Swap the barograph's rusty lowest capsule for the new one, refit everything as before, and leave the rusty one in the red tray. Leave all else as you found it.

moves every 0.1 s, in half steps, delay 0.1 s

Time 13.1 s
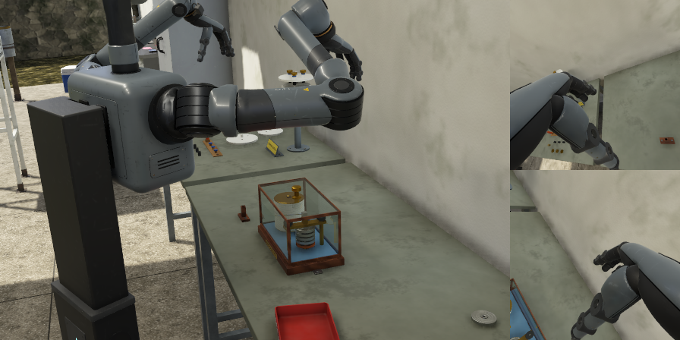C520 R550582656499600500574501567096t517487622i529606623m506607625r482607621e540574558 L464571728500600500426500433096t517513622i529394623m506393625r482393621e373576707

hold
Rr501490501
Rr504458495
Rr505437468
Rr504448448
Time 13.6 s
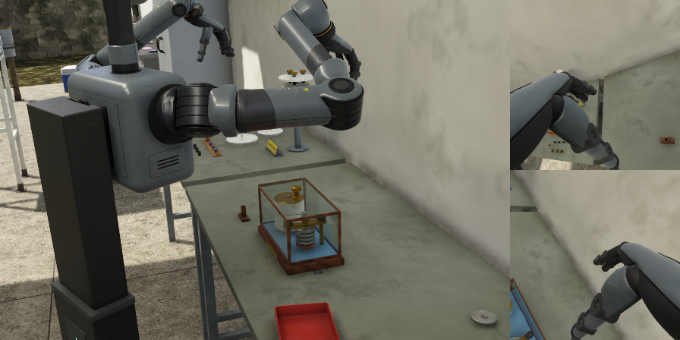C520 R550582656499600500574501567096t517487622i529606623m506607625r485578620e540574558 L464571728500600500426500433096t517513622i529394623m506393625r482393621e373576707

Rr501476454
hold
Rr500500492
Lm500501500r500501500
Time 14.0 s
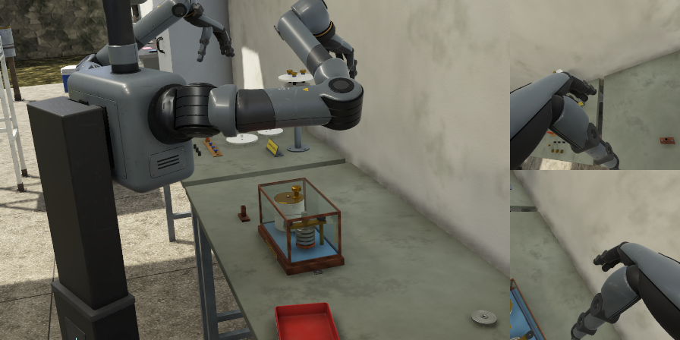C520 R550582656499600500574501567096t517487622i529606623m506607625r487540569e540574558 L464571728500600500426500433096t517513622i529394623m506393625r482393621e373576707

R502514489500494500500t500506502i499494501m500494500 L509506487500502500500t500495502i499506501m500506500r501506500
R509538473501486499500t500511502i499489501m500488500 L524516471500504500500t500489502i499511501m500512500r501512500
R512564454501478499500t500512502i499489501m500488500 L540534450500506500500i499511501m500512500r501512500
R511588440503470497500t500512500i499488500m500488500 L555556431500506500500t500489500i499512500m500512500r501512500
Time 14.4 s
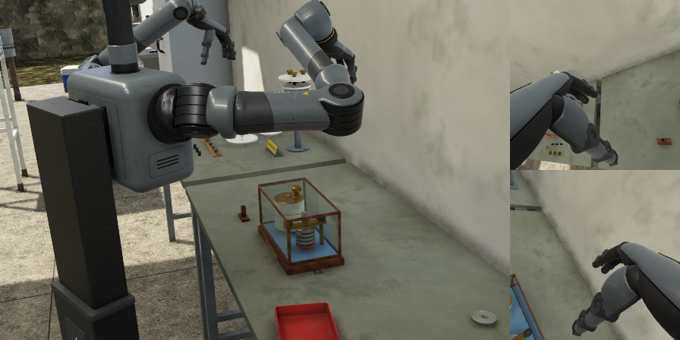C520 R551587653500600501569500572086t517495624i528597625m506599625r487540567e540576553 L467574725500600500425500434086t517505624i528403625m506402625r483402621e374577707

R510600433504466498500t500509499i499488500m500488500 L560570422500508500500t500490500i499512500m500512500r501512500
R507604433504464498500t500509499i499489500m500488500 L560574422500510500500t500490500i499511500m500512500r501512500
R506604437504464498500t500511500i499489500m500488500 L557576425500510500500t500489500i499511500m500512500r501512500
R506604440504464498500t500513500i499488500m500488500 L556578429499508499500t500489500i500505500m500505500r500505500
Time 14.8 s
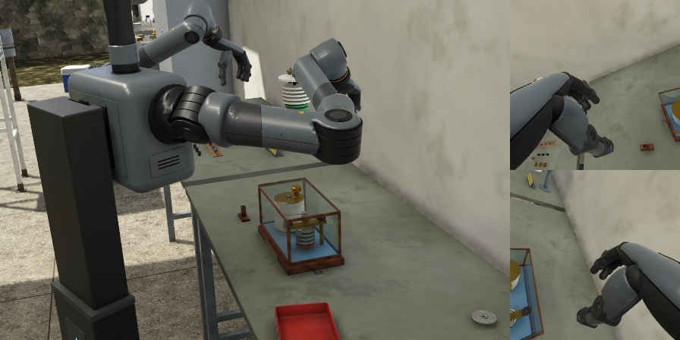C520 R553609638502600504548496587060t517507623i527583625m506584625r487540567e535583530 L481589708500600500421500439060t517493624i527417625m506417625r484417621e381583708

R506604440504466498500t500512500i500495500m500493500e458488424 L556578429500508497500i500505500m500505500r500504500
R506608440504466501500t500508500i499495500m500495500e463482439 L557580428501508499500i500505499
R509606440504466501500t500502500m500497500 L557580428500508500500t501479496i499515497m500509498
R510604439506468500500t500498500i500499500m500499500 L557580428499508499500t500498500i500502500m500501500
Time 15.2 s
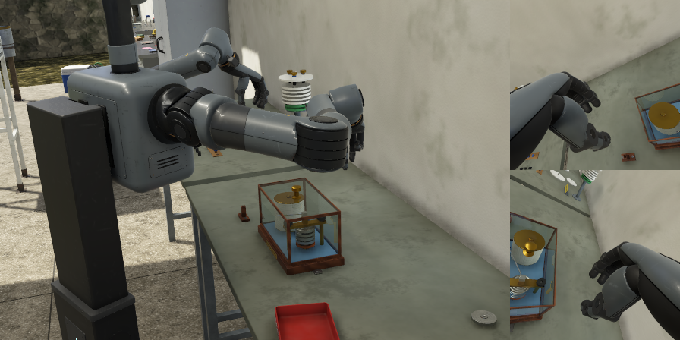C520 R554632625501600508524492597038t517520624i526574625m506574625r487540567e526581512 L493607693500600501417500444043t517483624i526425624m506423625r485422621e392592708

R507606442506468500500t500509499i499494499m500494499r500501499 L557580428499510499500t500503500i500496501
R509604443506466500500t500502500i500499500m500499500r500501500 L555580431500510500500t499510501
R507606444506466500500t500509499i500495499m500495499r500500499 L555582431500508500500
R509604446504468501500t500497500i500502500m500502500r500500501 L555582431499508499500
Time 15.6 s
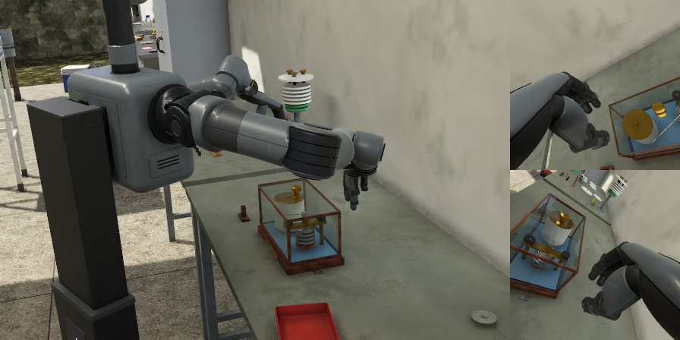C520 R557656612499599513500487599030t517524623i526571625m506571624r487540566e521583507 L506625677500600500414500450042t517482623i526424625m506424625r485422621e405601704

R506592454503474500500 L555582431499508499500
R504572469503480500500 L552584434501508499500e549532467
R502544483 L543574447501506499500e540524471
R500516494500496500500 L531562460499504499500
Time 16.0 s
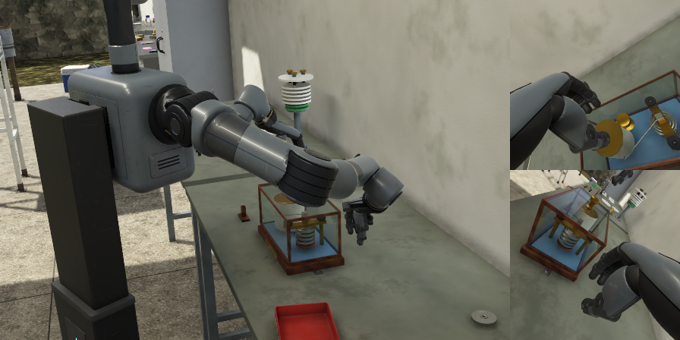C520 R558675603496599515483485597034t517522623i526572624m506572624r487540567e519595507 L518643662500600501411500455043t517483623i526424625m506424625r485422621e417609697

L516538479
L504516493
hold
hold
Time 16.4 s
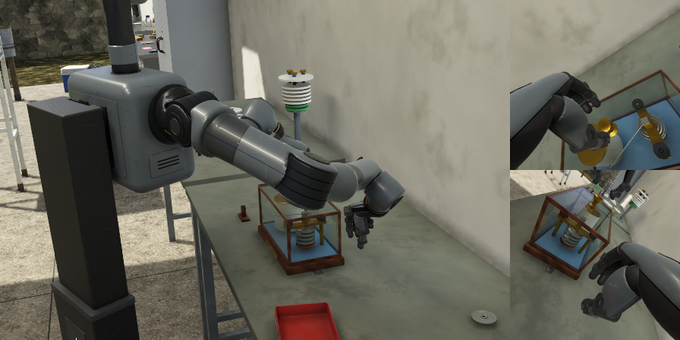C520 R558675603496599515482485597034t517521623i526572624m506572624r487540567e518597507 L522650658500600500410500456043t517483623i526424625m506424625r485422621e421612693

hold
R500500500
L501504501
L500518503
L499534504
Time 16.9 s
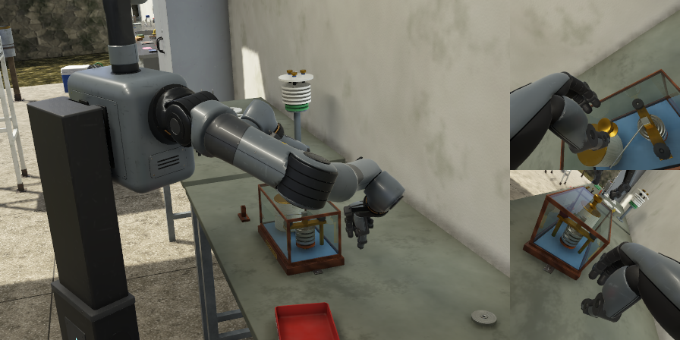C520 R558675603496599515482485597034t517521623i526572624m506572624r487540567e518597507 L522651658500600500410500456043t517483623i526424625m506424625r485422621e421613693

L497538503
L499532501
L500518500
L500506500
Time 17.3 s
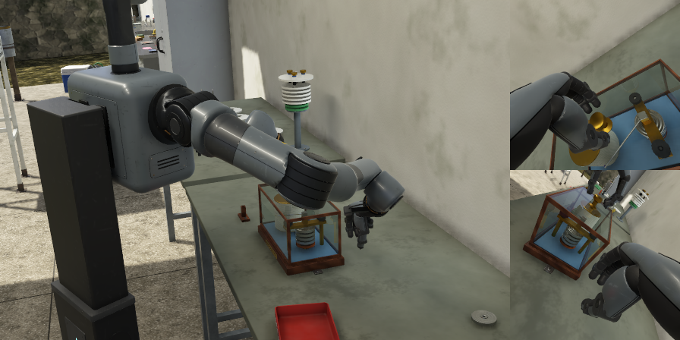C520 R558675603496599515482485597034t517521623i526572624m506572624r487540567e518597507 L522658659500600500410500456043t517483623i526424625m506424625r485422621e419615692

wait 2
Lt500496500i500504500m500503500r500504500
Lt500494500i500505500m500505500r500505500
Li500505500m500505500r500505500
Lt500496500i500505500m500505500r500505500
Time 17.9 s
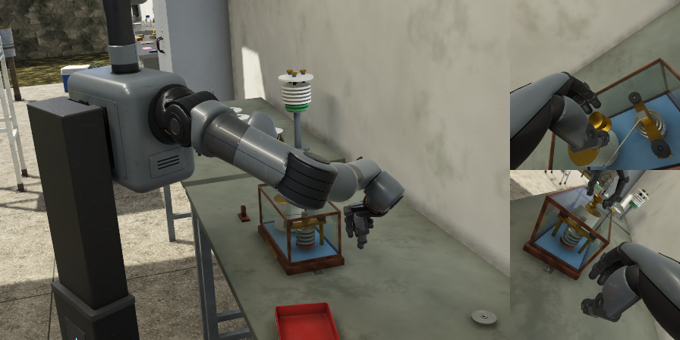C520 R558675603496599515482485597034t517521623i526572624m506572624r487540567e518597507 L522659659500600500410500456038t517480623i526427625m506426625r485425621e419615692

Lt500496500i500505500m500505500r500505500
Li500505500m500505500r500505500
Lt500496500i499505500m500505500r500505500
Lt500499500i499505500m500505500r500505500
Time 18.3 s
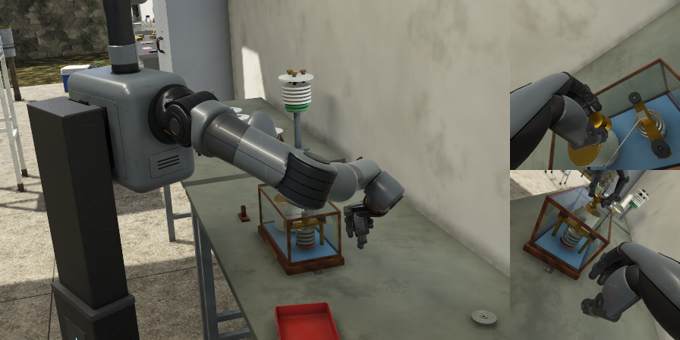C520 R558675603496599515482485597034t517521623i526572624m506572624r487540567e518597507 L522659659500600500410500456027t517476624i525433625m506432625r486432621e419615692

Lt500501500i499505500m500505500r500505500
Lt500499500i500501500m500501500r501506500
Lt501489498i500505498m500502499r500505500
Lt502478494i499510496m500504498
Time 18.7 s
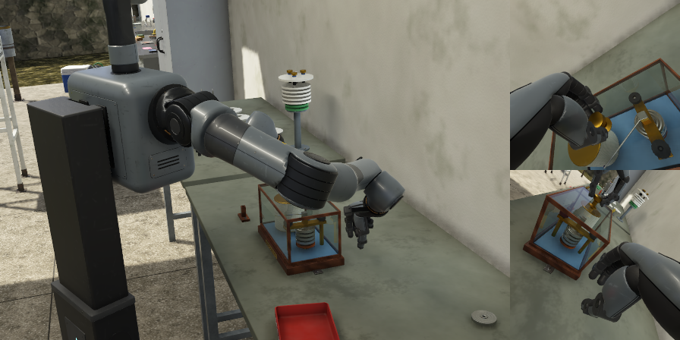C520 R558676603496599515482485597034t517521623i526572624m506572624r487540567e518597507 L522658659500600500410500456023t517476624i525436625m506436625r486438621e419615692

L499496499t503473491i499514495m500507497
L500476500
L501454501t503475492i499515495m500509497r500502500
L500432500e512472514
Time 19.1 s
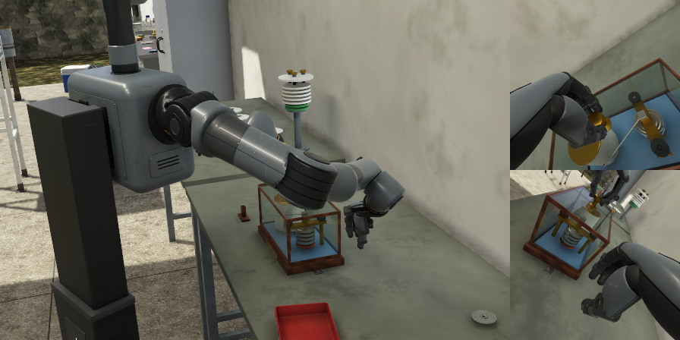C520 R558676603496599515482485597034t517521623i526572624m506572624r487540567e518597507 L521657659500600500410500456020t517472623i525437625m506436625r486441621e419615692

L499416499i499516495m500509496
L499412499
L499418499
L499424499501502501500
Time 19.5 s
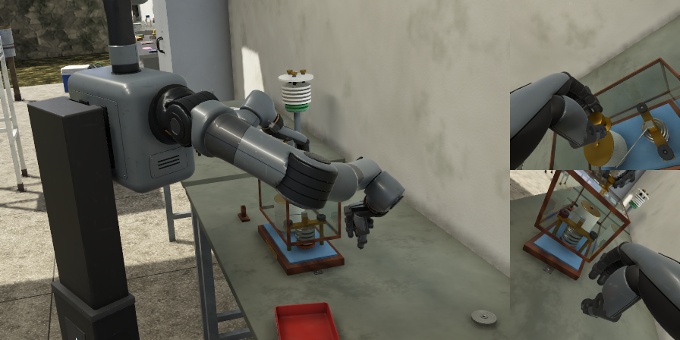C520 R558675603496599515482485597034t517521623i526572624m506572624r487540567e518597507 L522642659500600500410500456019t516472623i525437625m506436625r487443621e422610694

L500430503
L499444513500500500500
L496456529500498500500e495478514
L491460554500496500500e481476521
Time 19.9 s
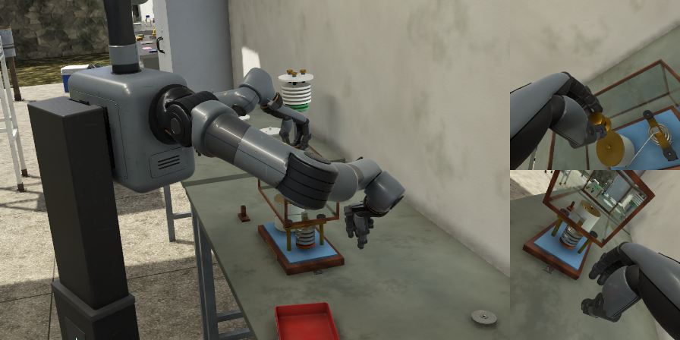C520 R558676603496599515482485597034t517521623i526572624m506572624r487540567e518597507 L522628660500600500410500456019t516472623i525437625m506436625r487443621e425605696

L489464577500494500500e470478524
L489470593500494500500e464478524
L489474598500494500500
L489478601501494499500
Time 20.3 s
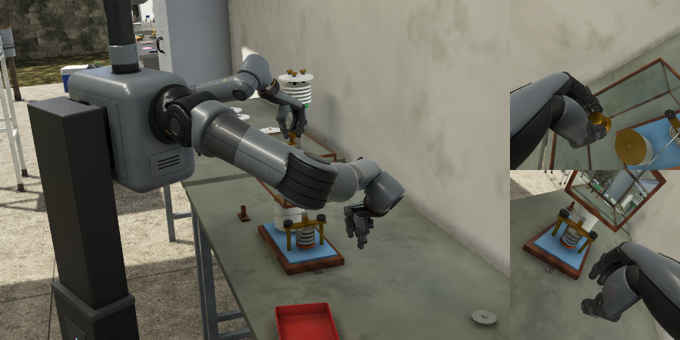C520 R558676603496599515482485597034t517521623i526572624m506572624r487540567e518597507 L520621675500600500412500453019t516472623i525437625m506436625r487443621e419600700

L489484598501494499500
L488490600
L488494597500494500500
L488500597500494500500
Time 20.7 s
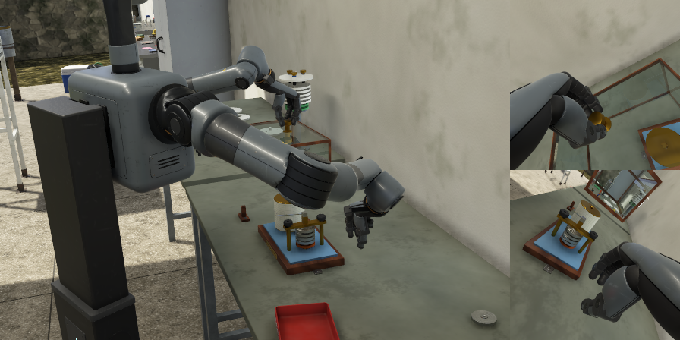C520 R558676603496599515482485597034t517521623i526572624m506572624r487540567e518597507 L517618698500600500414500450019t516472623i525437625m506436625r487443621e411597704

L489506598501494499500
L489514598503494500500
L489522593501494501500e486494503
L490534588500494500500e487498502
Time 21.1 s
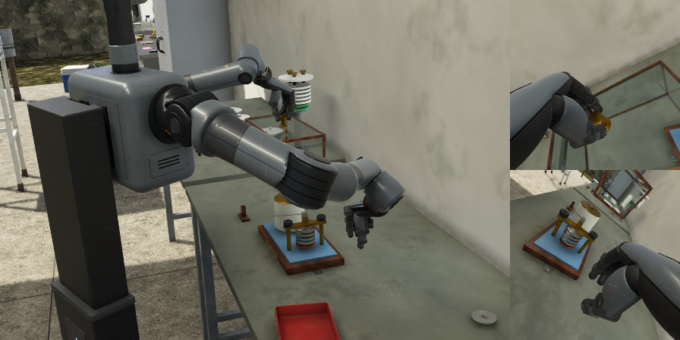C520 R558676603496599515482485597034t517521623i526572624m506572624r487540567e518597507 L515621720500600500416500446019t516472623i525437625m506436625r487443621e406596705

L490544585501494499500e494504500
L489556577e497512497
L493564564501496499500e503516494
L494576551
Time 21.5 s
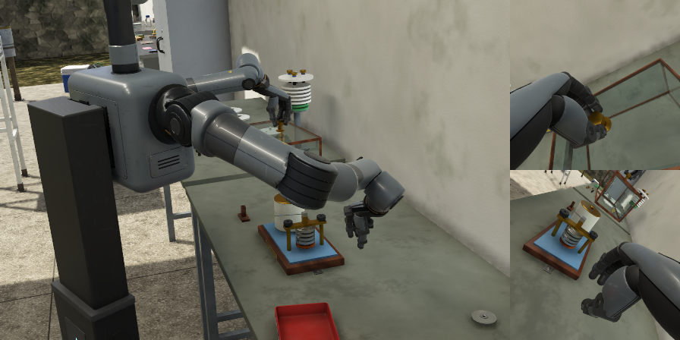C520 R558676603496599515482485597034t517521623i526572624m506572624r487540567e518597507 L513632739500600500418500443019t516472623i525437625m506436625r487443621e405597705

L496584537
L498588520
L499580507
L500566500
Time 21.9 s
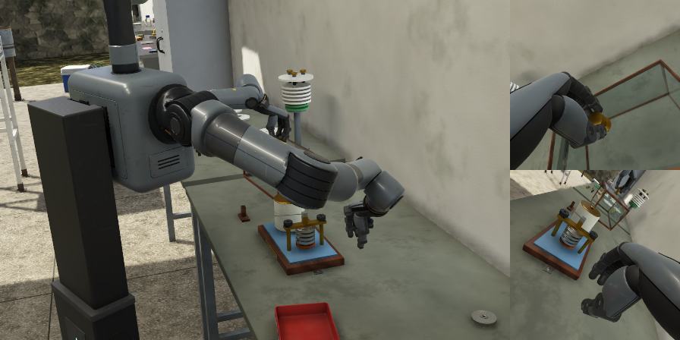C520 R558676603496599515482485597034t517521623i526572624m506572624r487540567e518597507 L512651748500600500419500442019t516472623i525437625m506436625r487443621e407603703

L500546497
L498526496500498500500
L498514496t505476492m500510496
L499504499
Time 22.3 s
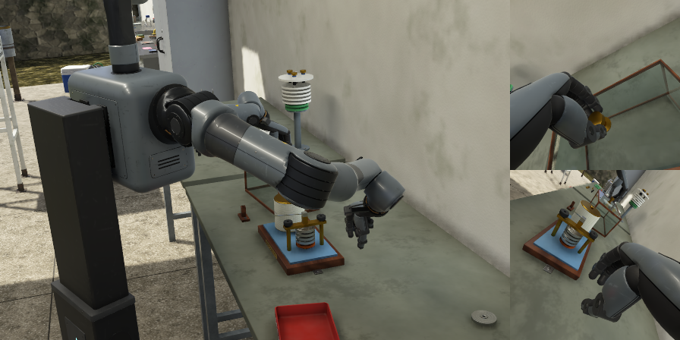C520 R558676603496599515482485597034t517521623i526572624m506572624r487540567e518597507 L512663749500600500419500441019t516472623i525437625m506436625r487443621e408608700

hold
hold
L500500497t503483495i499511496m500507497
L501500499t501495499i500503499m500502499
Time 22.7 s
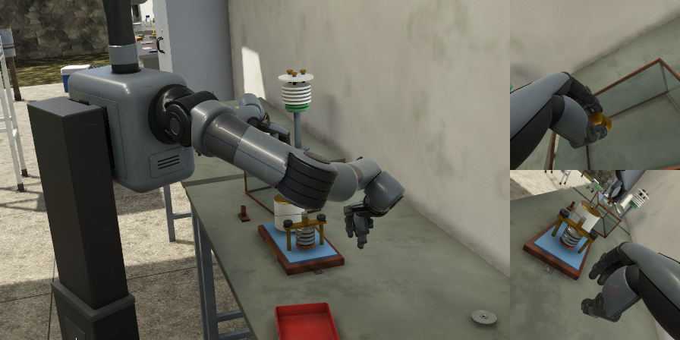C520 R558676603496599515482485597034t517521623i526572624m506572624r487540567e518597507 L512664749500600500419500441019t517472623i525437625m506436625r487443621e409608700

Lt500501500i500499500m500499500r500499500
Lt500501500i500498500m500498500r500498500
Lt500501500i500498500m500498500r500497500
L500496497t500502500i500498500m500497500r500497500
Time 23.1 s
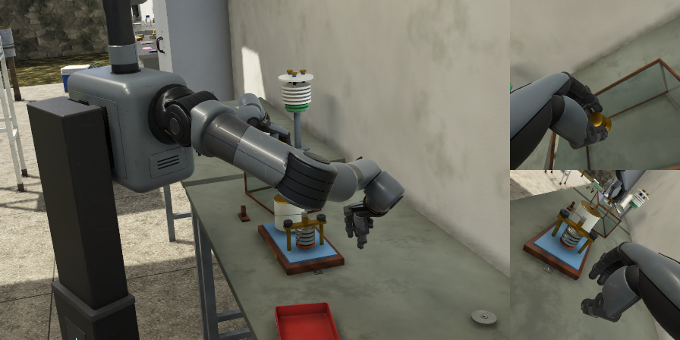C520 R558675603496599515482485597034t517521623i526572624m506572624r487540567e518597507 L512664749500600500419500441024t517475624i525435625m506434625r486442621e409608700

L499478499t500505500i501493500m500494500r499492500
L498460496500502500500t500508500i501490500m500491500r499485500
L502460477500506500500t500506500i501492500r499486500
L504474455500510500500m500496500e485492508
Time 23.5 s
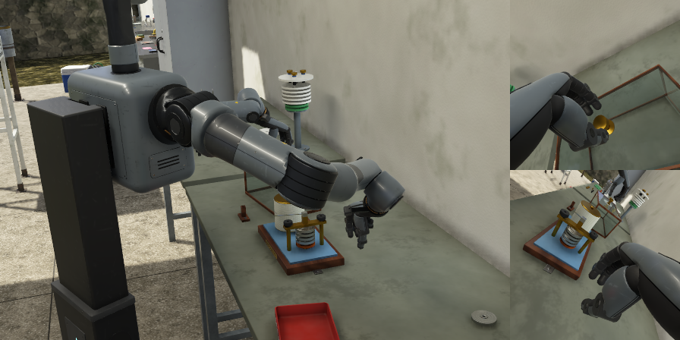C520 R558676603496599515482485597034t517521623i526572624m506572624r487540567e518597507 L512658747501600500419500442037t517480624i526427625m506427625r485430621e408607701

L509484422500516500500e482498505
L512490397500522500500
L513498385499524501500
L513500385499524501500
